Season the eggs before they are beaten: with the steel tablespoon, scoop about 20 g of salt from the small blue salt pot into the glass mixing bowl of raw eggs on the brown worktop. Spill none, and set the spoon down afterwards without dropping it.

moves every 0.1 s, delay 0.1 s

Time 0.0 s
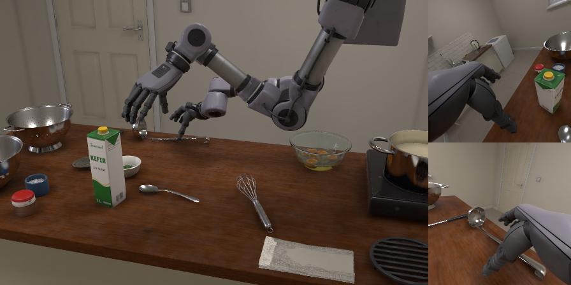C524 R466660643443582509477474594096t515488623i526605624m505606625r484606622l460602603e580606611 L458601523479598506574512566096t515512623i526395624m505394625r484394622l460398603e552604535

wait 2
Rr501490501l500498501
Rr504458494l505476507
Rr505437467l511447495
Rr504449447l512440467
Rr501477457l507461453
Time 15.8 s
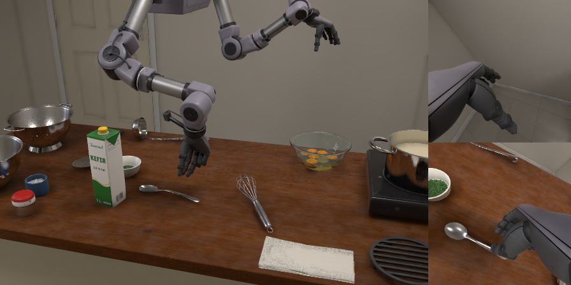C524 R477661555468589469533542585025t515527624i522566626m505566625r489540566l473538560e426585593 L619601722520598491417512446096t515512623i526395624m505394625r484394622l460398603e523604724

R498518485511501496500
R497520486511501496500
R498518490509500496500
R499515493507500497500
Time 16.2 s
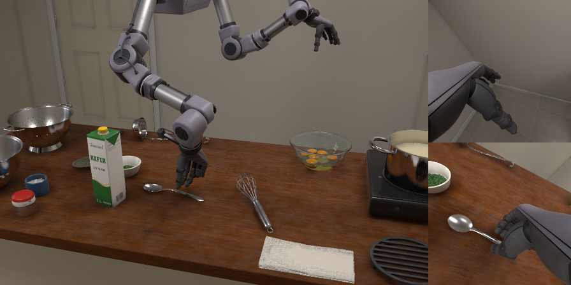C524 R476669550473595484536525590025t515527624i522566626m505566625r489540566l473538560e437587591 L619601722520598491417512446096t515512623i526395624m505394625r484394622l460398603e523604724

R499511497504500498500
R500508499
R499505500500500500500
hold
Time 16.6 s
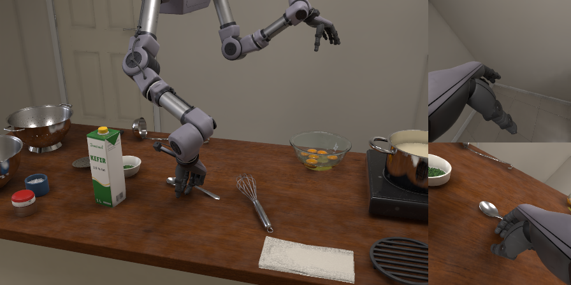C524 R476674548476597491536518591025t515527624i522566626m505566625r489540566l473538560e446589591 L619601722520598491417512446096t515512623i526395624m505394625r484394622l460398603e523604724

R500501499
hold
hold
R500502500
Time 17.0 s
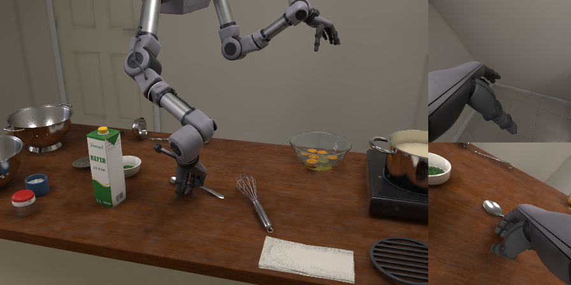C524 R476675548476597491536517592024t515527624i522566626m505566625r489540566l473538560e447589591 L618601722520598491417512446096t515512623i526395624m505394625r484394622l460398603e523604724

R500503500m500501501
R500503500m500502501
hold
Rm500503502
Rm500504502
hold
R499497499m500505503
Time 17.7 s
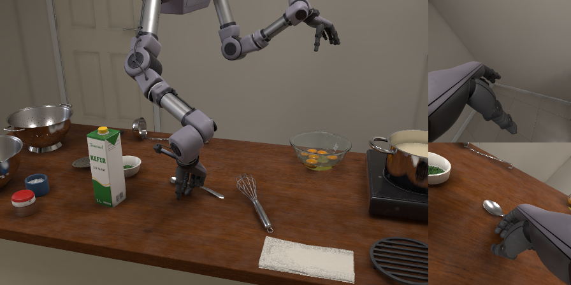C524 R476675548476597491536517592024t515527624i522566626m505565624r489540566l473538560e447589591 L618601722520598491417512446096t515512623i526395624m505394625r484394622l460398603e523604724

R501491500
R507485503500503501500m500502501
R516483505499505501500m500498499
R527487509498508501500
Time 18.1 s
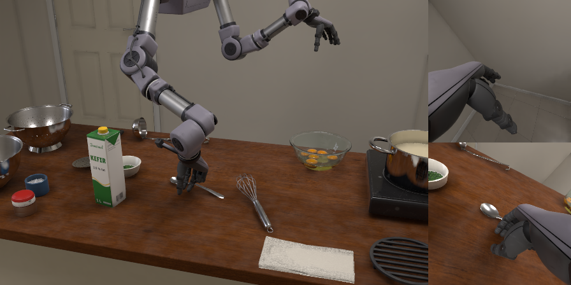C524 R478670549475597491539518590026t515527625i522566626m505569627r489540566l473538560e444588590 L618601722520598491417512446096t515512623i526395624m505394625r484394622l460398603e523604724

R535494512498510501500m500498499
R535501513499510500500
R530506510500509500500t500501500
R518511506501506500500
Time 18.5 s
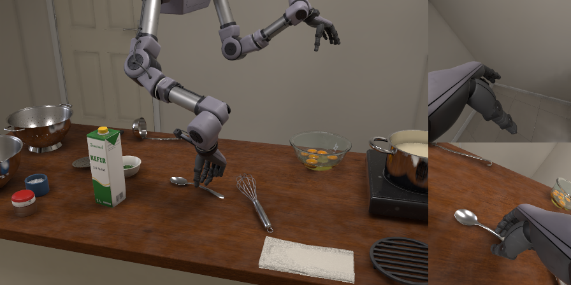C524 R492669554473596493551520584025t515527625i522566626m505567625r489540566l473538560e446590592 L619601722520598491417512446096t515512623i526395624m505394625r484394622l460398603e523604724

R509514503501503499500
R502513501501501498500
R500511500
R500507500501500499500
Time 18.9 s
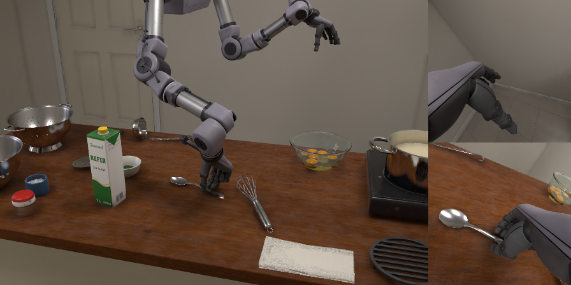C524 R496674555474597496555518582024t515528624i522566626m505567625r489540566l473538560e453593594 L618601722520598491417512446096t515512623i526395624m505394625r484394622l460398603e523604724

R500504500
hold
hold
Rm500503502
Rm500504503
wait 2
Rm500505503
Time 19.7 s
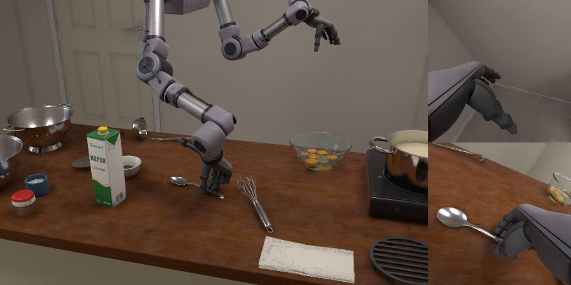C524 R496675556475597497555517582023t515527625i522566626m505564624r489540566l473538560e455593594 L619601722520598491417512446096t515512623i526395624m505394625r484394622l460398603e523604724

R499503500t500502500i500498500m500502502
Rt500501500i500499500
Rt500506498i500497499m500499500r500500499l500500499
Rt501512497i500494499m500497500r500500497l500500498
Rt501517495i499492498m500494499l500500497
R499501500500499501500r500500497
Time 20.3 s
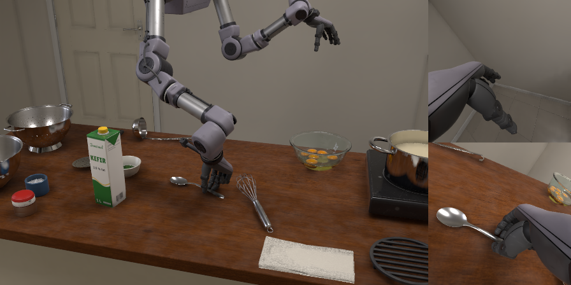C524 R496675556475597497555517582017t515531624i522564625m505563624r489540565l473538559e455593595 L619601722520598491417512446096t515512623i526395624m505394625r484394622l460398603e523604724

R499501500499499501500t501510497i500495498m500495499r500500497l500500498
R500501501495500504500t500504499i500495499m500495499l500500498
R501501502491500507500t500497502i500498500m500498500r500500497l500500498
R502501503487500509500t500498501i500498500m500498500r500501497l500500498
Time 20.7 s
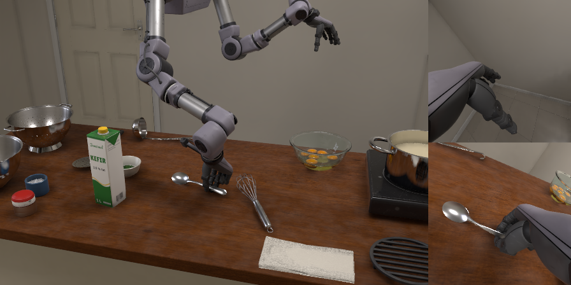C524 R496676555473596493554521582000t516544621i521557623m505558623r489540561l473538556e455594596 L619601722520598491417512446096t515512623i526395624m505394625r484394622l460398603e523604724

R502500503485500509500t500502500i500498500m500499500l500501498
R501500503485500510500i500499500r500501497l500501498
R500500503485500511500t500505499i500498500r500501498l500501498
R499500503484500510500t501506498i500497499m500498500l500501498
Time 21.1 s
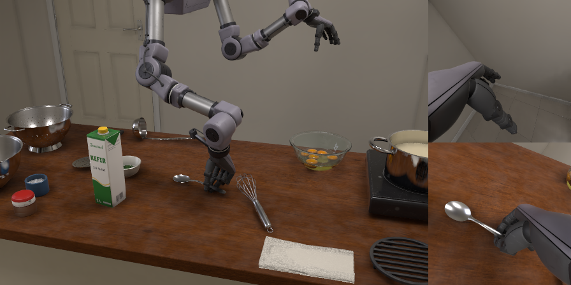C524 R496675556460588474549544575000t516543622i521555624m505555622r488541558l473538553e453599603 L618601722520598491417512446096t515512623i526395624m505394625r484394622l460398603e523604724

R497501503485500510500t501507498i500495499m500498500r500501499
R495501503486500510500t501508497m500498500r500501499l500501499
R496501503488500509500i500495498m500499500
R496502503493500505500t501508497i500494498m500498500
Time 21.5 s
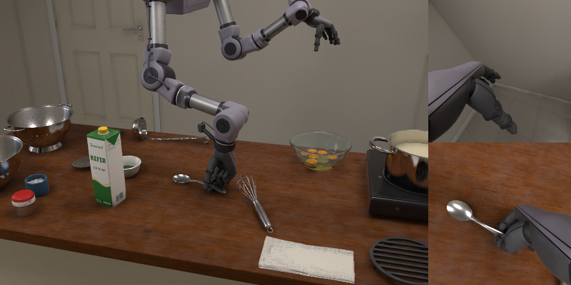C524 R495675556450576458543564564000t516545621i521555624m505552622r488542556l472539551e455603612 L619601722520598491417512446096t515512623i526395624m505394625r484394622l460398603e523604724

hold
R497500500498499502500
R497500501497499503500t501508497i500495498
R497498502495500505500t501506498i500496499
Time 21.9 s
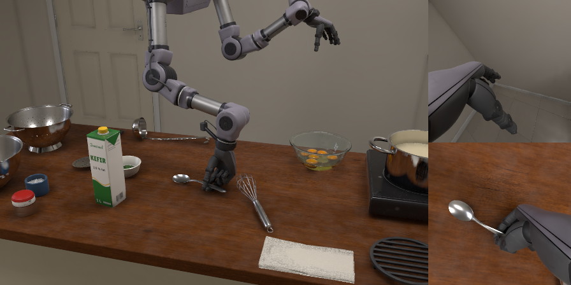C524 R494674557445568451538573557000t516546621i521554624m505552623r488543556l472540551e456605615 L619601722520598491417512446096t515512623i526395624m505394625r484394622l460398603e523604724

R497496502492500506500t500501500i500498500m500501501l500501500
R496494502489500507500t500499501i500499500m500502501
R495493503488500509500i500498499
R495492503487500510500t500502499i500497499m500499500r500500501
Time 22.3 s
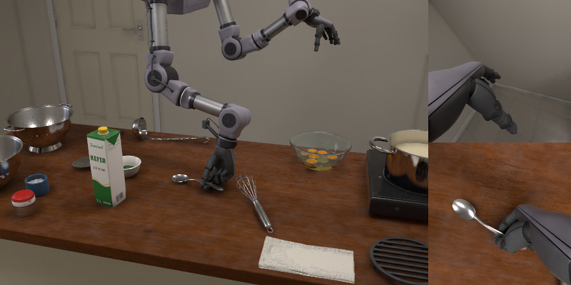C524 R492672557440557443532582548000t515544622i521555625m505553624r488543556l472541551e457607620 L619601722520598491417512446096t515512623i526395624m505394625r484394622l460398603e523604724

R496490502486500509500t500497502i500498501m500500502r500497511l501497509
R495488502486500509500t500499502i500497501m500498502
R495486502486500509500t500499501m500500501
R497486502488499508500t501505498i500496498m500497498r500500501l500500501
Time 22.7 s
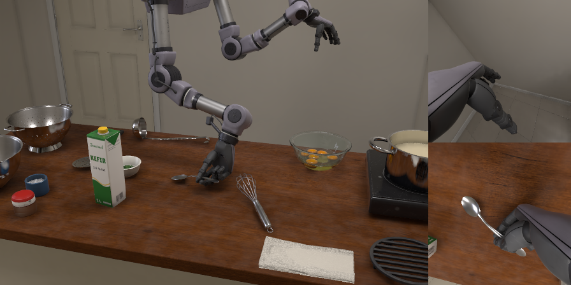C524 R490667558434536434520593530000t515542624i521554626m505553625r489540564l473538558e459609627 L618601722520598491417512446096t515512623i526395624m505394625r484394622l460398603e523604724

R498488501491499507500t501512495i499493496m500495496r500500497l500500497
R498491501494500505500t502516493i499491496m500493496
R499495500496500503500t502515494m500493497r500500497
R499498500r500500497l500500498
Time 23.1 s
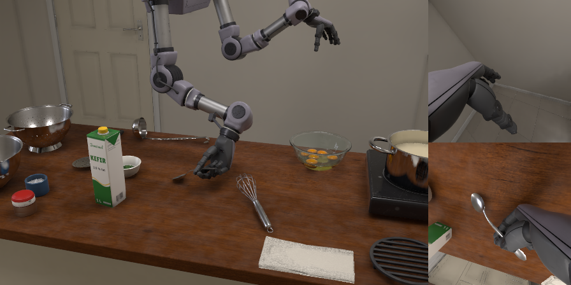C524 R488661558431519430511598516000t515544623i521553625m505551624r489540564l473538557e460609631 L619601722520598491417512446096t515512623i526395624m505394625r484394622l460398603e523604724

Rt502508497i499493498m500497499l500500498
Rt501504499i500496499m500499500r500500497l500500498
Rr500501497l500501498
Ri500495498l500501498
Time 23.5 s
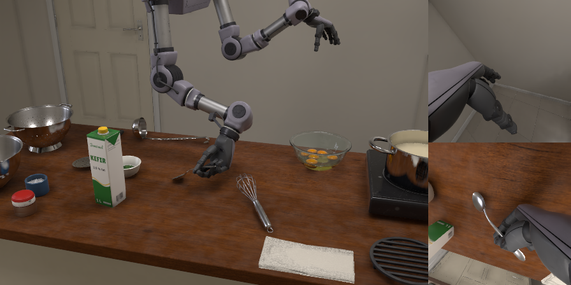C524 R488660558431517429510598515000t515544623i521553626m505550624r489540561l473538555e460609631 L619601722520598491417512446096t515512623i526395624m505394625r484394622l460398603e523604724

Rm500498499r500501498l500501498
Rt501506498r500501499
R500502500503500498500r500501499l500501499
R500504500506501496500r500501499
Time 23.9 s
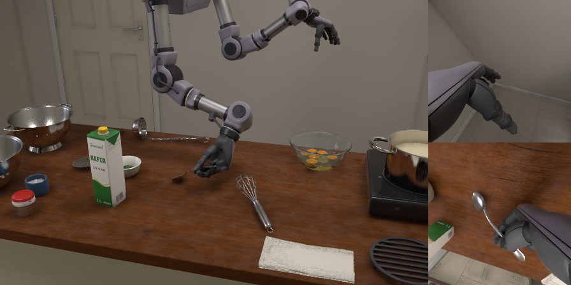C524 R488661558431517429510598515000t515543624i521553625m505550625r488541558l473539552e460609631 L619601722520598491417512446096t515512623i526395624m505394625r484394622l460398603e523604724

R499507499510501493500t501507498r500501499l500501499
R499509498513500491500t501509497i500494498m500497498r500501499
R499510498514500490500t501510496i499493497m500496498
R499510499515500490500t502512495i499492497m500495497
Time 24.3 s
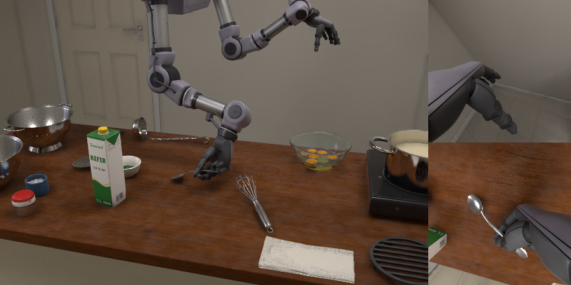C524 R488664558433534433519594529000t515544624i521553626m505550624r488542556l472540551e457609628 L619601722520598491417512446096t515512623i526395624m505394625r484394622l460398603e523604724

R499510499516500490500t502513495i499491497
R498510498515500490500t502514494i499490496m500494497
R498509498515500490500t501507498i500494498m500498499r500501498l500501498
R499508498515500489500t500501500i500498499m500500501r500501499l500501499
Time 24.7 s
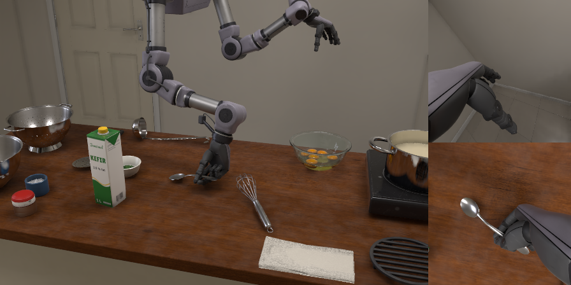C524 R488670558440557444531581549000t515545623i521553626m505550624r488543556l472540551e452606620 L619601722520598491417512446096t515512623i526395624m505394625r484394622l460398603e523604724

R499507497515500489500t501507498i500494498m500497499r500499502l500500501
R498506497514501490500t502514494i499491496m500494497l500499502
R498505498512501492500t502516493i499490496m500493496r500499501
R499504499509500494500t502515494
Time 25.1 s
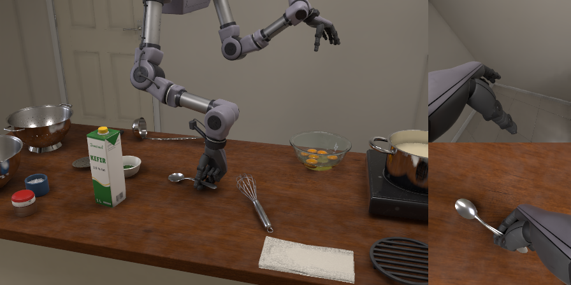C524 R488674558450576458542564565000t515544624i521553626m505550625r488542557l472540551e446602610 L619601722520598491417512446096t515512623i526395624m505394625r484394622l460398603e523604724

R499502499508500495500t502509496i500494497m500497498r500500501l500499501
R499500499508500495500t501501499i500497499m500501500r500499505l500499504
R499499497508500494500t500492501i500504500m500507501r500497507l500500506
R499500498509500493500t500495501i500501500m500504501r500498507l500499505
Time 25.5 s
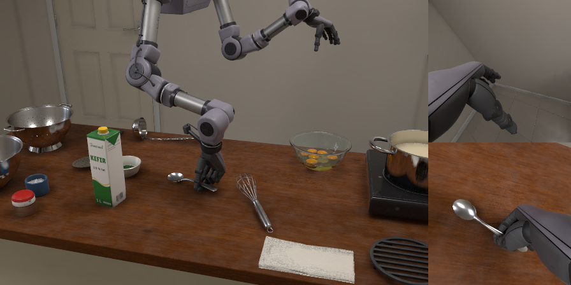C524 R488675558456584469547551572000t515544623i521553625m505550624r488542559l473539553e444599605 L619601722520598491417512446096t515512623i526395624m505394625r484394622l460398603e523604724

R499500498510500493500t500493501i500504500m500506501r500499505l500499504
R499500498511500493500t500497500i500502500m500502500
R500499498511501493500t500495500i500505500m500505500
R499499499510501493500t500493500i501507500m500509500
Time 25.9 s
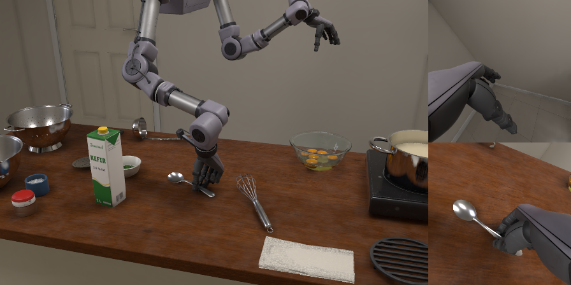C524 R488675557465592482551535579004t515537624i521557625m505556625r489540566l473538559e443595599 L619601722520598491417512446096t515512623i526395624m505394625r484394622l460398603e523604724

R499500499509500494500t500490500i501509500m500510500
R499501499508500495500i501507500m500508500
R500501500505500497500m500507501
Rm500506501
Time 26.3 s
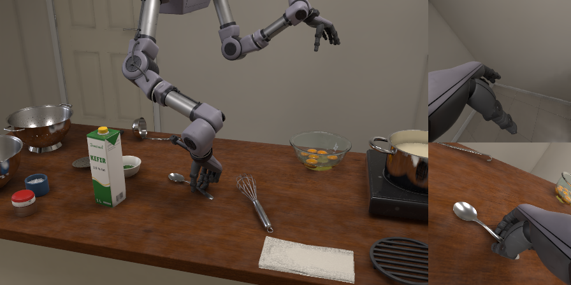C524 R488675557474596495554519582022t515528624i522566625m505564624r489540566l473538559e444592595 L619601722520598491417512446096t515512623i526395624m505394625r484394622l460398603e523604724

R500502501m500506502
hold
Rm500506503
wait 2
R502500499500506500500i500499500m500504502
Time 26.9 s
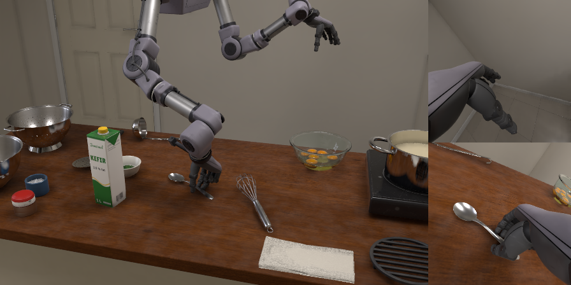C524 R488675557475597496554517582025t515526624i522567625m505566624r489540566l473538559e445592594 L618601722520598491417512446096t515512623i526395624m505394625r484394622l460398603e523604724

R504499498500513500500t501505500i500497500m500501501r500500499l500500499
R504500497500515500500t501509498i500495499m500497500r500500497l500500497
R504501497500514500500t501512497i500494498m500494498
R502502498499509500500t500497500i500502500m500500501r500500501l500500501
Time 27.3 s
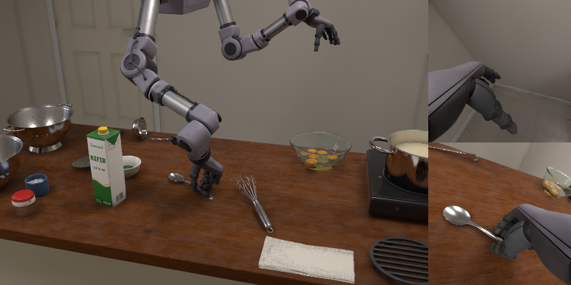C524 R489675557475597501566517573020t515530624i522564625m505566625r489540565l473538558e443591594 L618601722520598491417512446096t515512623i526395624m505394625r484394622l460398603e523604724

R500502499t499493502
R500502500
R500502500500500500500m500504502
Rt500502500i500499500m500501501
Ri500501500m500503501
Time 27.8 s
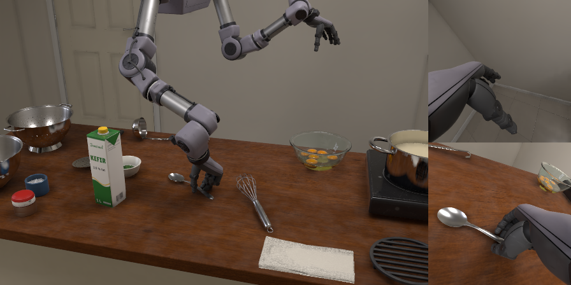C524 R490675556475597502572517568022t515528624i522566625m505563624r489540566l473538559e442590593 L619601722520598491417512446096t515512623i526395624m505394625r484394622l460398603e523604724

Rt501507499i500498500m500500501r500500499
Rt501511497i500495499m500498500r500500497l500500498
Rt501516495i499492498m500495499
Rt501514496i499493498m500495499r500500497l500500497
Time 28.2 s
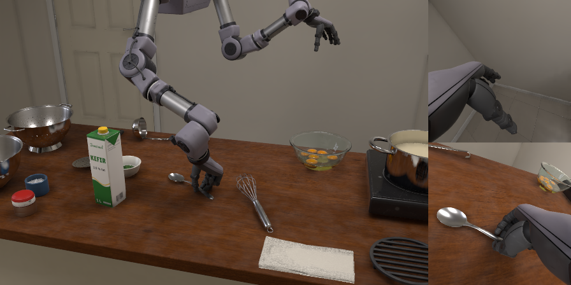C524 R490675556475597502572517568011t516536623i522563625m505561623r489540564l473538558e442590593 L619601722520598491417512446096t515512623i526395624m505394625r484394622l460398603e523604724

R499501500499500501500t501509497m500494499r500500497
R501501501496500505500i500496499m500494498l500500498
R502501502493500509500t500498501i500498500m500497499r500500497l500500498
R502500503490500511500t500499501i500498500r500501497l500500498
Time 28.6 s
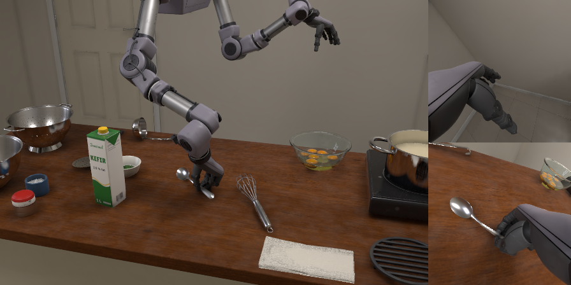C524 R490676556470595498571523567000t516543621i521558623m505557623r489540561l473538556e442591594 L618601722520598491417512446096t515512623i526395624m505394625r484394622l460398603e523604724

R502500502488500513500t500502500l500501498
R502500502488500514500t500505499m500498500r500501498l500501498
R503500502487500513500t500507498i500498500m500498500r500501498l500501498
R502500502487499513500t501507497i500497499l500501498
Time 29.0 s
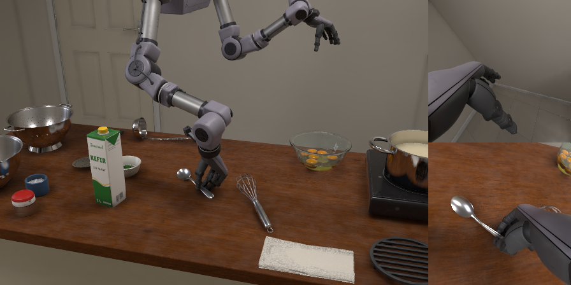C524 R490675556455588485565544561000t516542622i521557624m505556623r488541558l473539553e445596601 L619601722520598491417512446096t515512623i526395624m505394625r484394622l460398603e523604724

R502501502487499514500t501508497i500495499m500496499r500501499
R501502502488500513500r500501499l500501499
R500502502490500511500r500501499
R499502501495500507500t501509497i500496498m500497499
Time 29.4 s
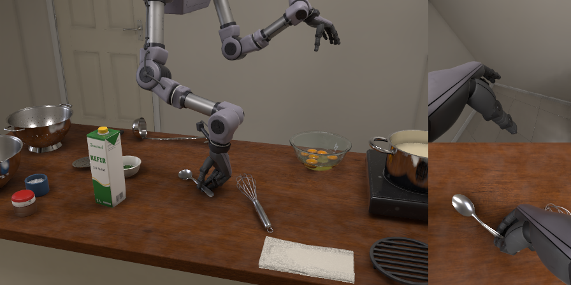C524 R491674557439572468554568550000t516542622i521555624m505554623r488542556l472540551e452602609 L619601722520598491417512446096t515512623i526395624m505394625r484394622l460398603e523604724

R498503500498500504500
R498502500498500503500i500496499
R498501501498500503500
R497500501496500505500
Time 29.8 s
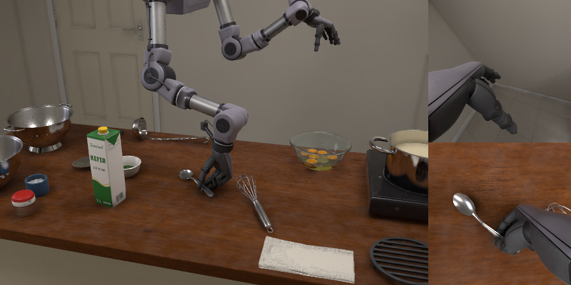C524 R491674557435567465550573547000t516542622i521555624m505554623r488543556l472540551e455603612 L619601722520598491417512446096t515512623i526395624m505394625r484394622l460398603e523604724

R497498502493500508500
R498496503491500510500
R498494502490500512500i500495498m500495498
R498492502489500513500
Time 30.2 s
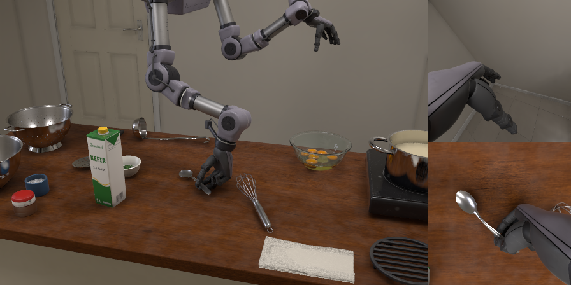C524 R489672557428555458541583538000t516543622i521556624m505555623r488543556l472540551e458605616 L619601722520598491417512446096t515512623i526395624m505394625r484394622l460398603e523604724

R498491503489499513500t500507498
R498489502489499512500t501508497i500494498
R498486502489500512500
R498487502490500510500i500497499m500498500
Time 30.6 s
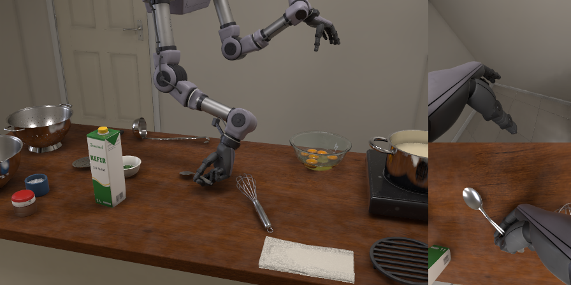C524 R488667558420533450524594523000t516545622i521555624m505552622r488543556l472540551e464607622 L619601722520598491417512446096t515512623i526395624m505394625r484394622l460398603e523604724

R498489501492500508500t501508497i500496499
R498492501495500506500t501509496i500495498m500497499
R499495500497500504500
Rt501509497
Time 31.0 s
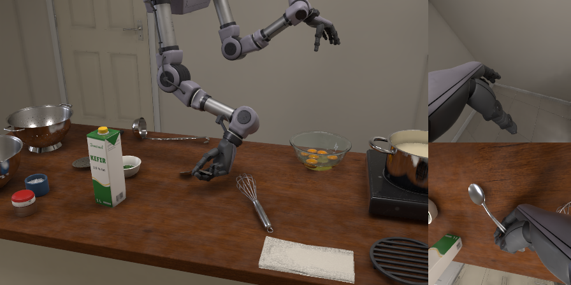C524 R487662558417519448514598513000t515546621i521555624m505552623r488543556l472540551e467607625 L619601722520598491417512446096t515512623i526395624m505394625r484394622l460398603e523604724

hold
Rt501505498i500496499m500499499r500501499l500501499
Rt500497501i500500501m500502501l500501498
Rt500496501m500502501r500500501l500500501
Rt500497501m500502501r500499503l500499503
